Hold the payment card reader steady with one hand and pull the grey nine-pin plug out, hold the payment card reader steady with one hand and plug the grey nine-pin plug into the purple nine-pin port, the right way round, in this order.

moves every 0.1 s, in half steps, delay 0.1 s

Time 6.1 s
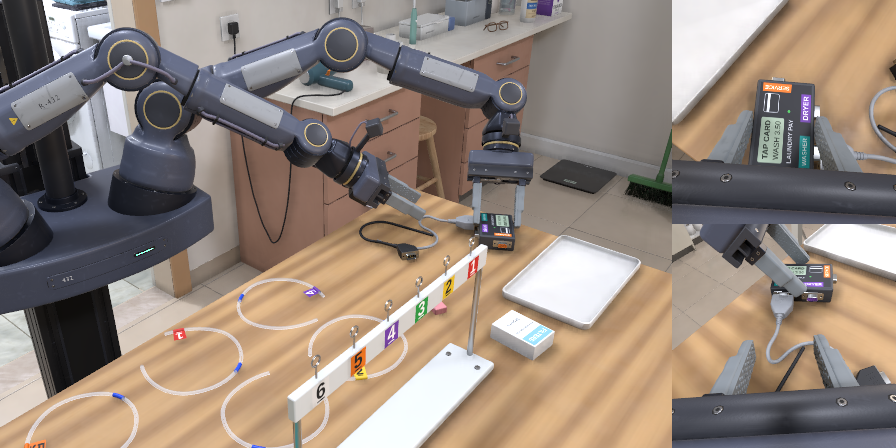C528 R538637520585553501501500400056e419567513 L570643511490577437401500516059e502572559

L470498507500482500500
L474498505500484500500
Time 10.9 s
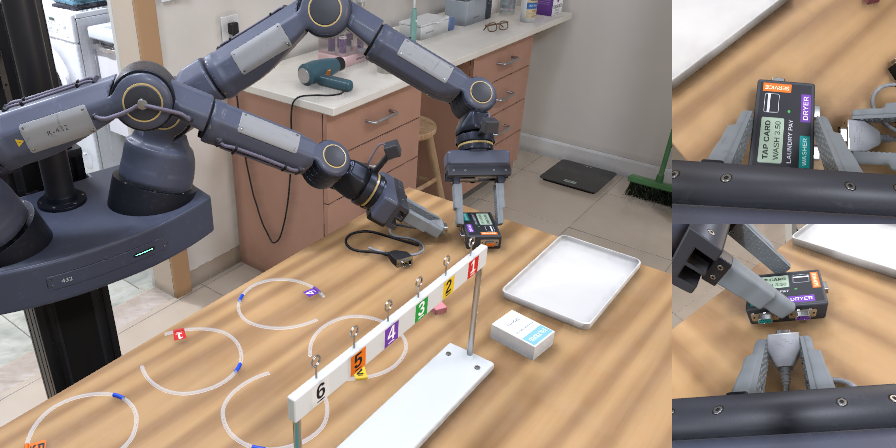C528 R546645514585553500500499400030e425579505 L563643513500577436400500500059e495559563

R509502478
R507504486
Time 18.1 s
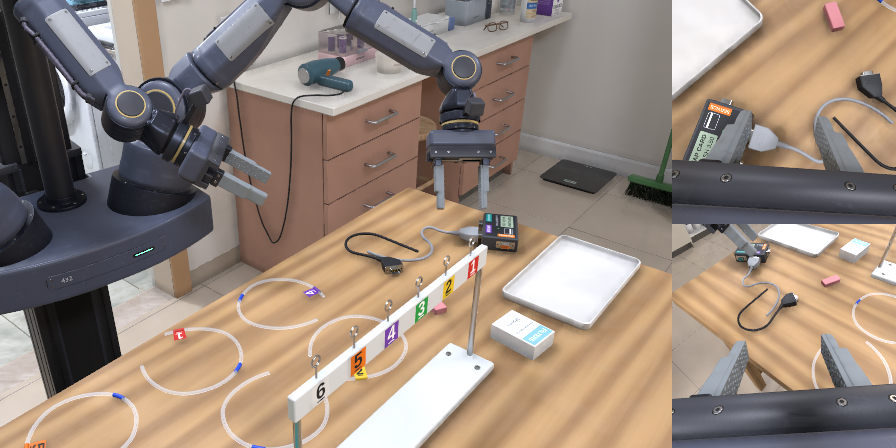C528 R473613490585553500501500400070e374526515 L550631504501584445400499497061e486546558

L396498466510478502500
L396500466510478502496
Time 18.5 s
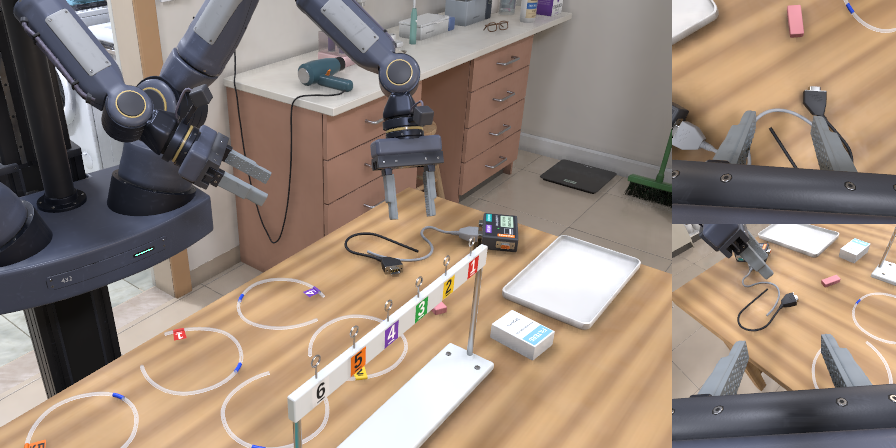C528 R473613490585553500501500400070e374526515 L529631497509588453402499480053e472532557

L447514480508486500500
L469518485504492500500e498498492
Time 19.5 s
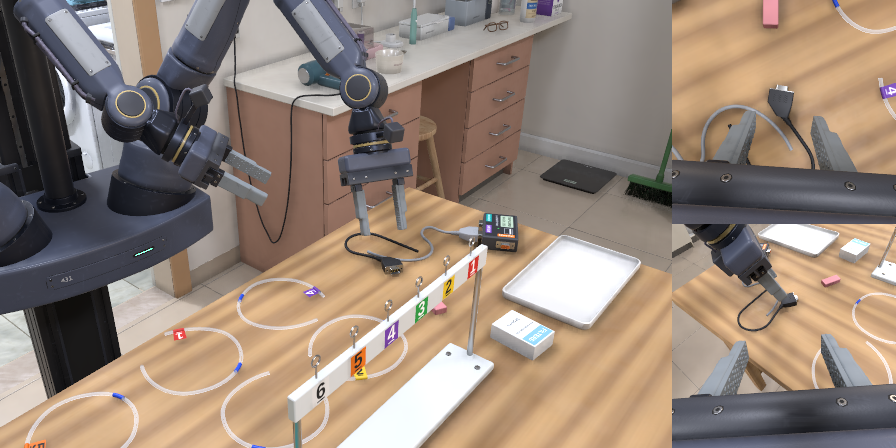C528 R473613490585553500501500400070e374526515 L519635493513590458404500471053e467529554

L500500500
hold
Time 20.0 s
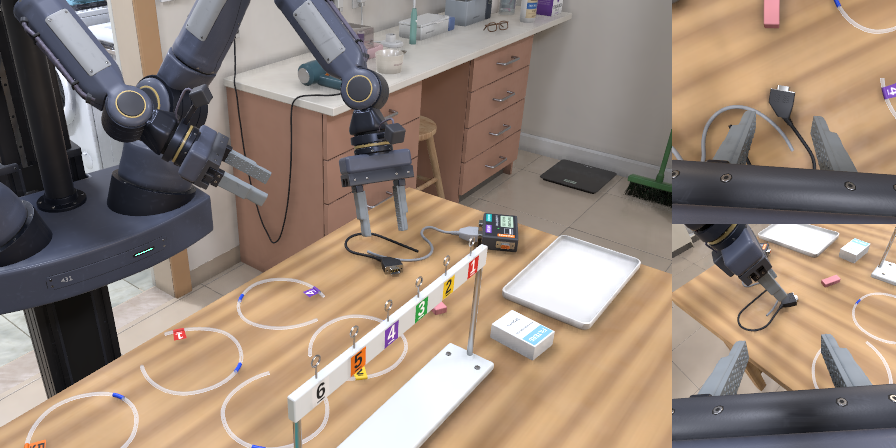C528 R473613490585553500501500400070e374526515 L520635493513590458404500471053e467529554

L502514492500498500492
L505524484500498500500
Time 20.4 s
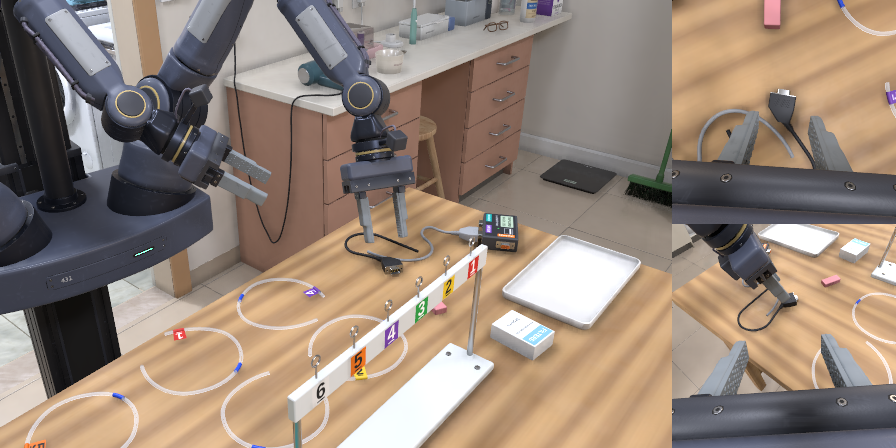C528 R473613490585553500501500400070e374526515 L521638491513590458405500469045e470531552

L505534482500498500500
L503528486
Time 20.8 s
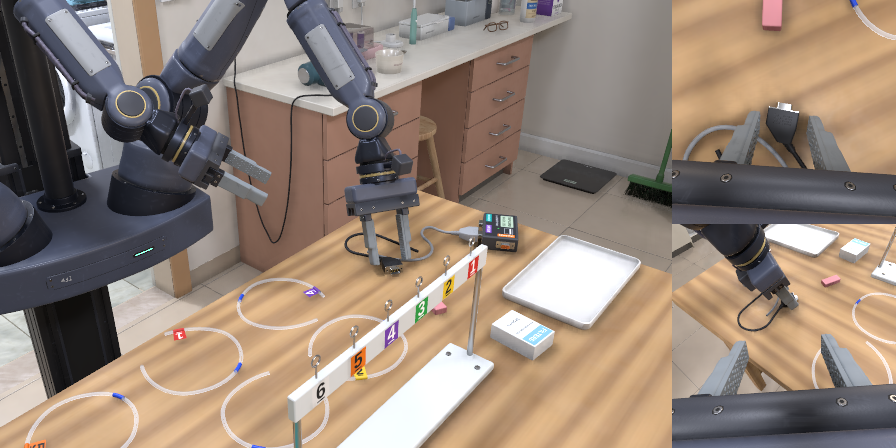C528 R473613490585553500501500400070e374526515 L522646487513590459405500468045e475535547

hold
hold
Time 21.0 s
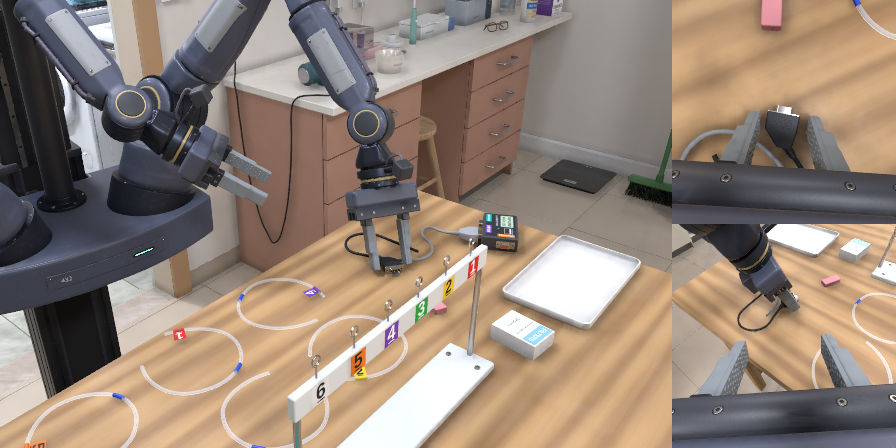C528 R473613490585553500501500400070e374526515 L522647486513590459405500468045e476536546

L498498500500500500480
hold
hold
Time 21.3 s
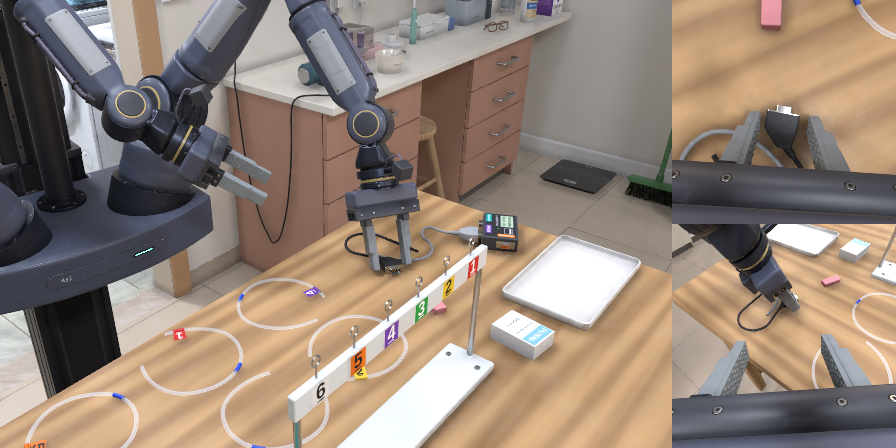C528 R473613490585553500501500400070e374526515 L522647486513590459405500468045e476536546

hold
hold
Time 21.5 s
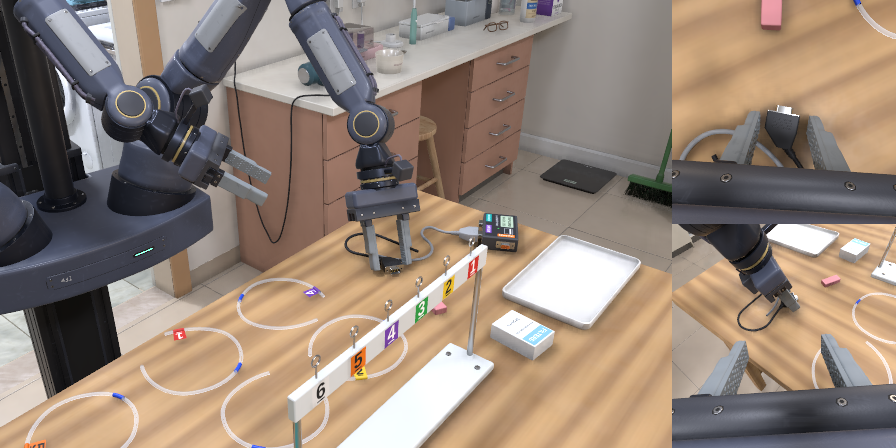C528 R473613490585553500501500400070e374526515 L522647486513590459405500468043e476536546

hold
hold
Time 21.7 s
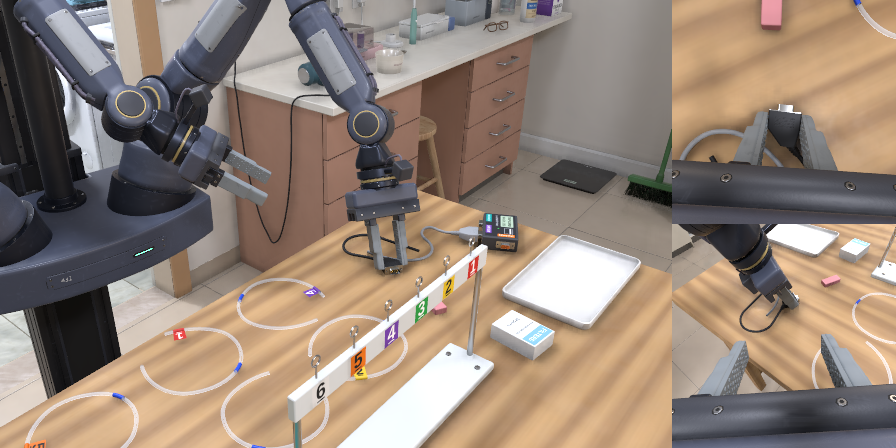C528 R473613490585553500501500400070e374526515 L522647486513590459405500468030e476536546

L502498504
L506498508500500500494
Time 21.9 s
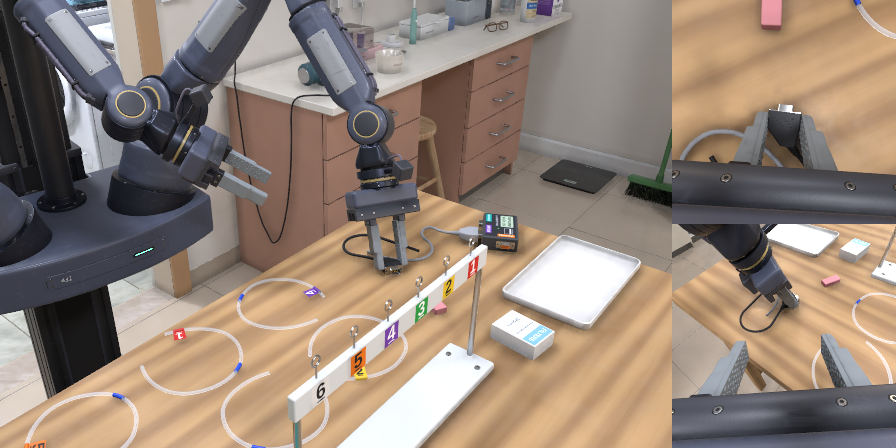C528 R473613490585553500501500400070e374526515 L522647486513590459405500468030e476536546

L510498512
L513498513
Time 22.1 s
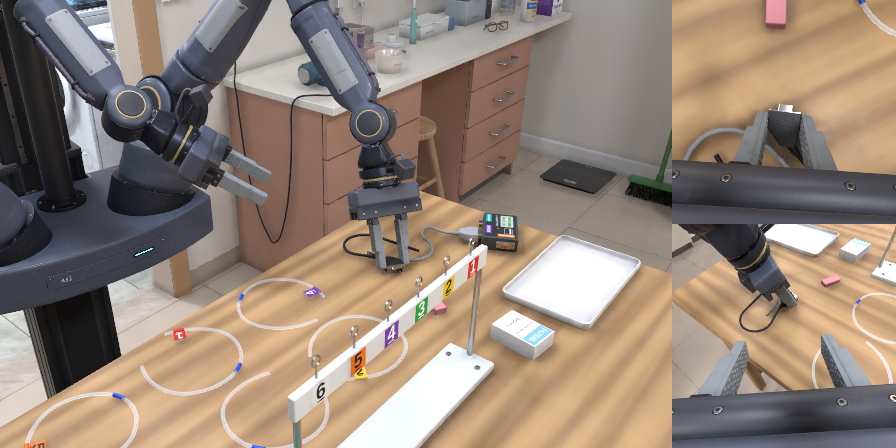C528 R473613490585553500501500400070e374526515 L523647487513590459405499468030e476536547

L515498515
L515498515
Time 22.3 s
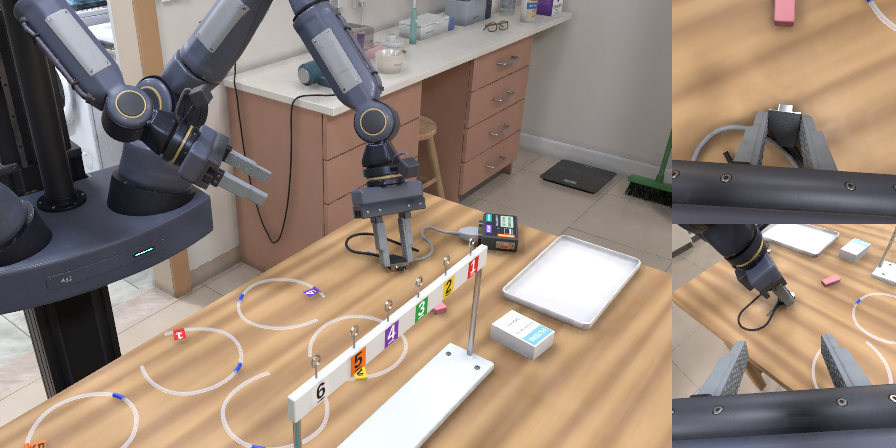C528 R473613490585553500501500400070e374526515 L525647489513590459405500468030e477536547

L512498511
L508498508500500498512
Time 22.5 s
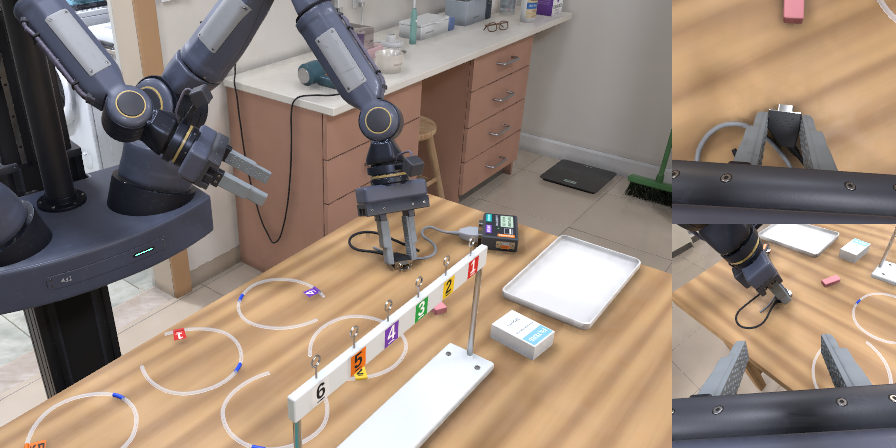C528 R473613490585553500501500400070e374526515 L527647490513590459405499468030e477537548

L504498504
hold
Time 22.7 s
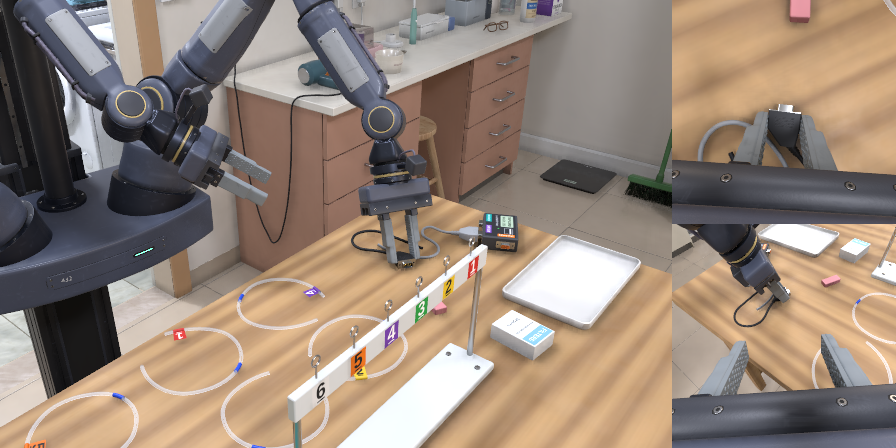C528 R473613490585553500501500400070e374526515 L528647491514590459405500469031e478537549

hold
L496496502
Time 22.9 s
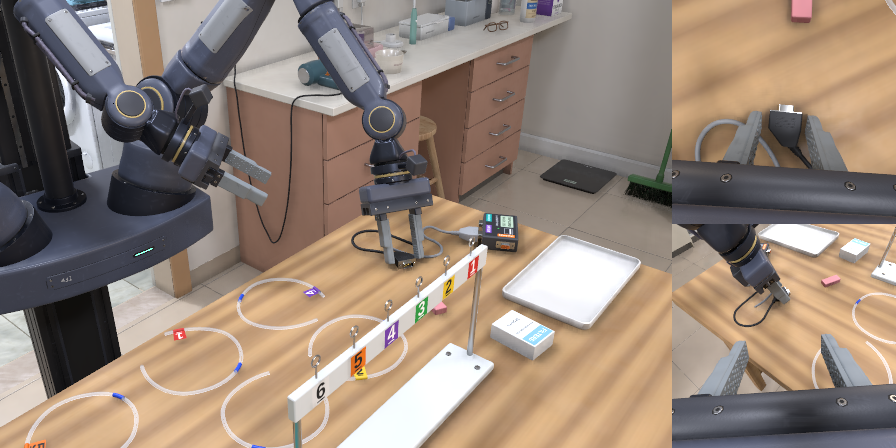C528 R473613490585553500501500400070e374526515 L528647491514590459405500468042e478537549

L494488506
L494478510
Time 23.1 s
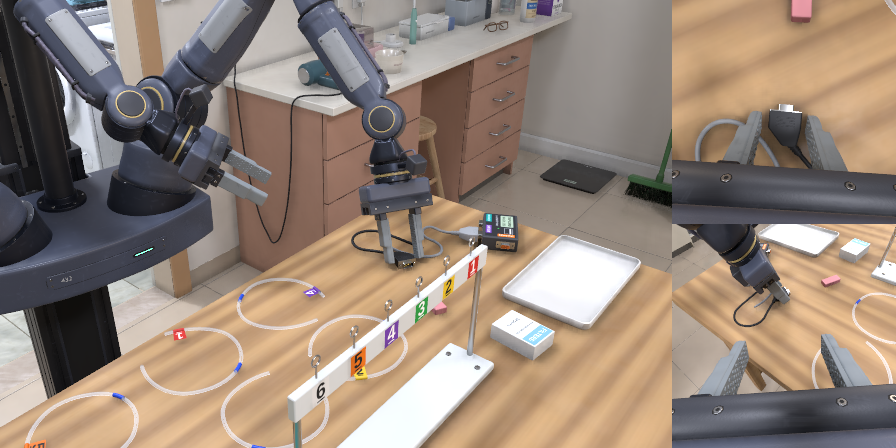C528 R473613490585553500501500400070e374526515 L528647491514590459405500468042e478537549

L493462514
L491448520500500500504
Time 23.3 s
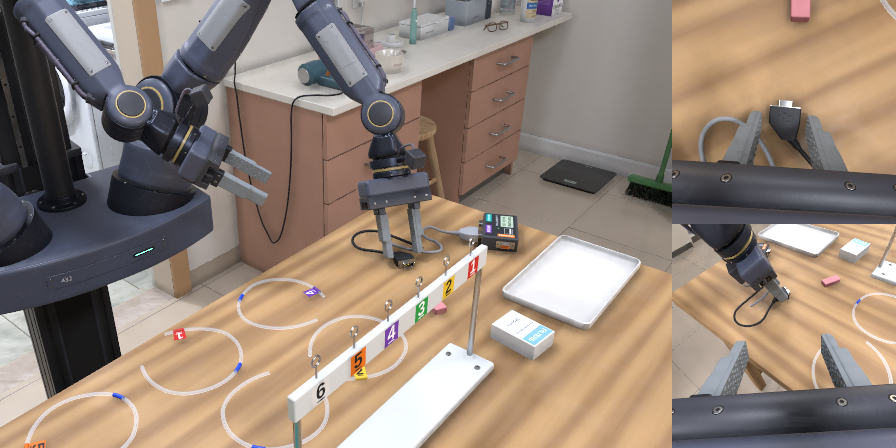C528 R473613490585553500501500400070e374526515 L528644492514590459405500468042e476536550

L489432524
L489422528500500500512
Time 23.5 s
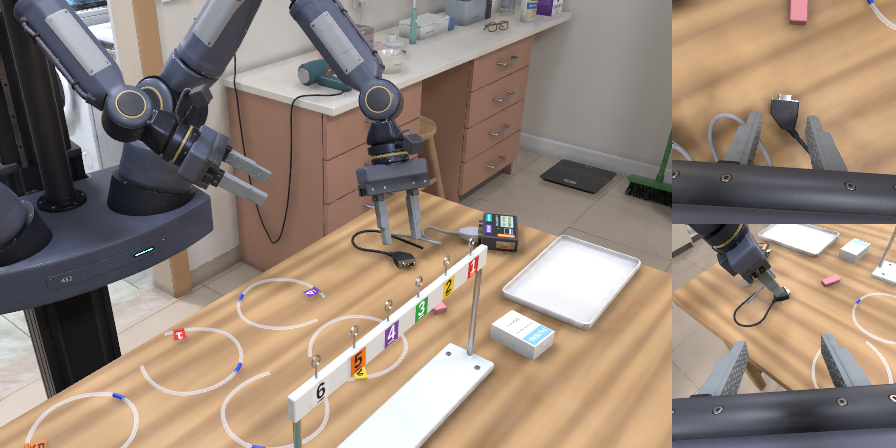C528 R473613490585553500501500400070e374526515 L527638495514590458405500468042e473533552

L489418528
L487418527500500500510
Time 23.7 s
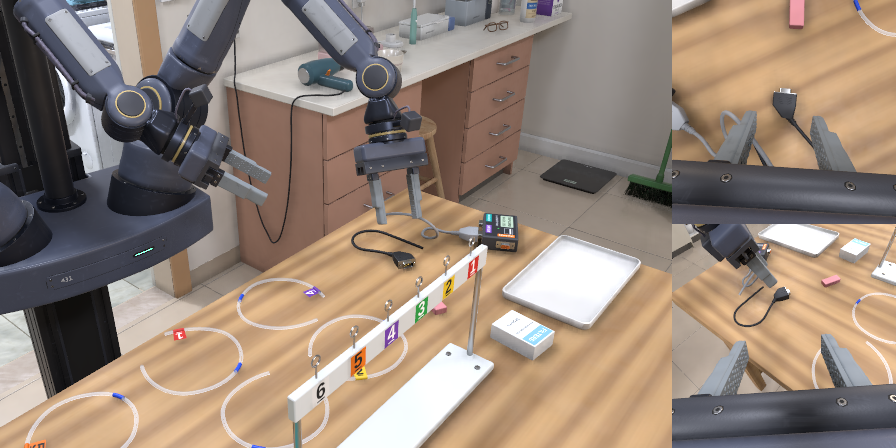C528 R473613490585553500501500400070e374526515 L526630498514590458405500468054e467529556

L489428524
L491440520500500502508
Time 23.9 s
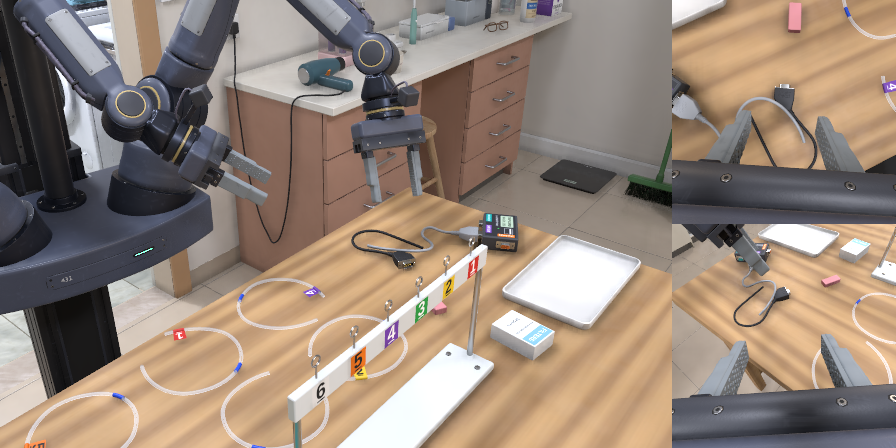C528 R473613490585553500501500400070e374526515 L525621501514590458405500468062e462526559

L493458512
L494470508500500500500
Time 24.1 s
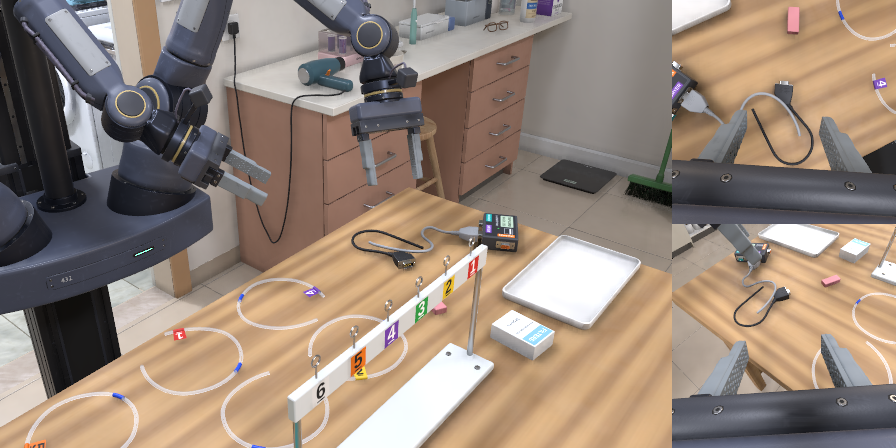C528 R473613490585553500501500400070e374526515 L524615503513590458405499468070e458525562

L496484504
hold
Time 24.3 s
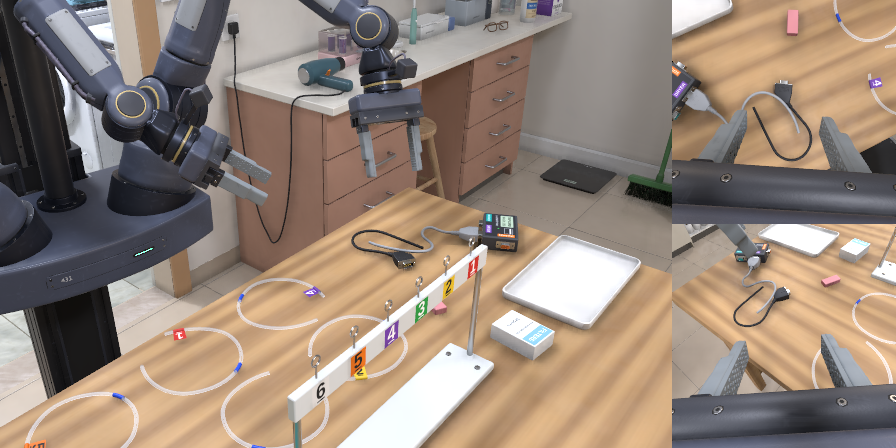C528 R473613490585553500501500400070e374526515 L524613503514590458405500468070e456524564

hold
hold
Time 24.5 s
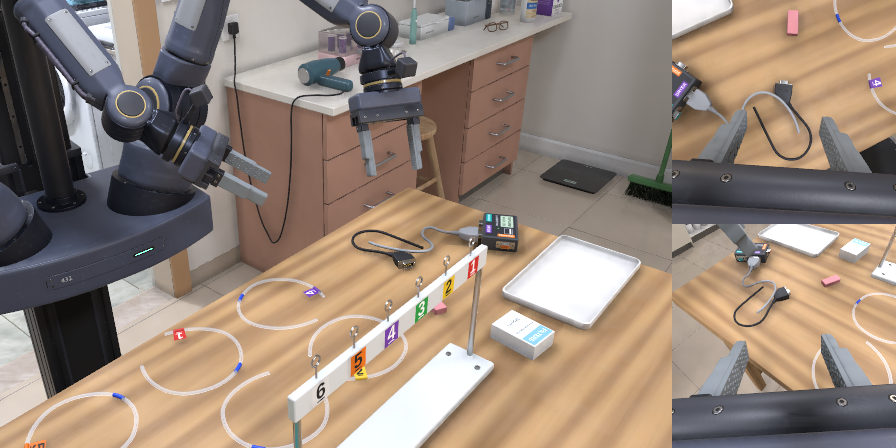C528 R473613490585553500501500400070e374526515 L524613503514590458405500468070e456524564

hold
hold
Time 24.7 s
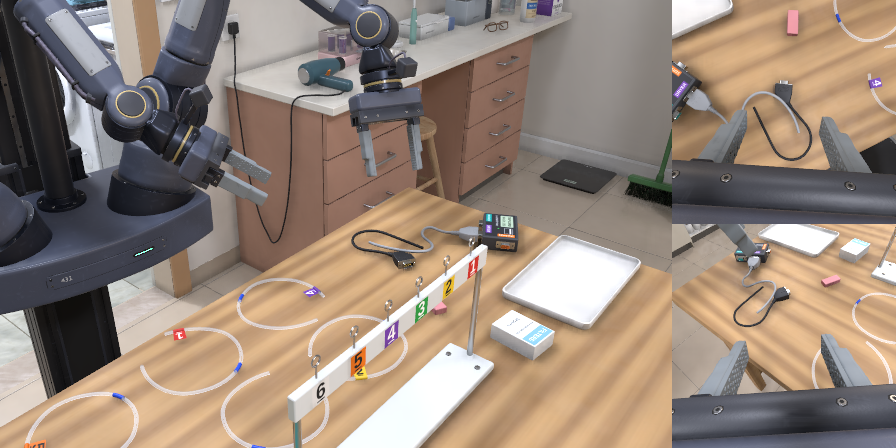C528 R473613490585553500501500400070e374526515 L524613503514590458405500468070e456524564

hold
hold
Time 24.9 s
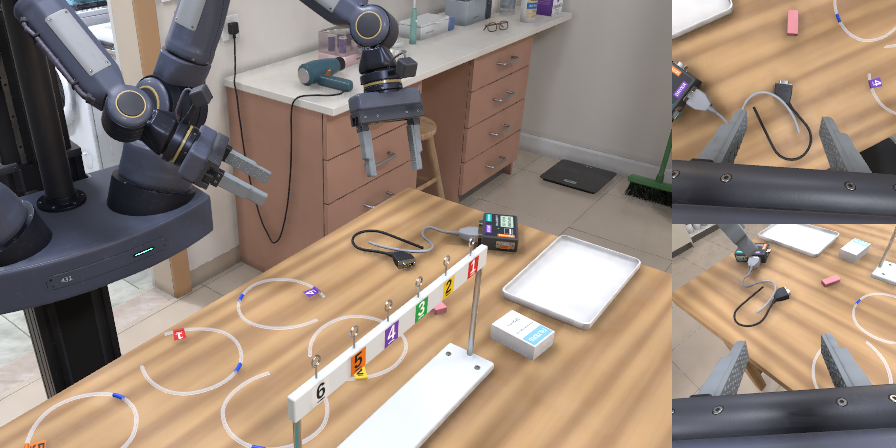C528 R473613490585553500501500400070e374526515 L524613503513590458405500468070e456524564

hold
hold
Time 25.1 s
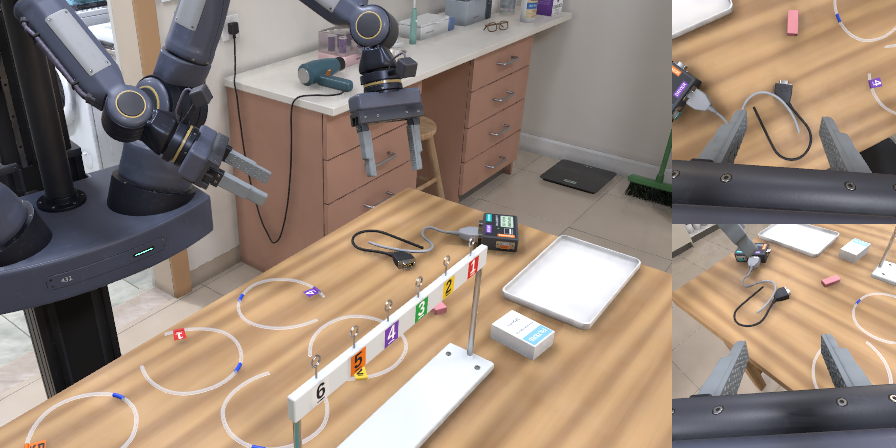C528 R473613490585553500501500400070e374526515 L524613503513590458405500468070e456524564

done
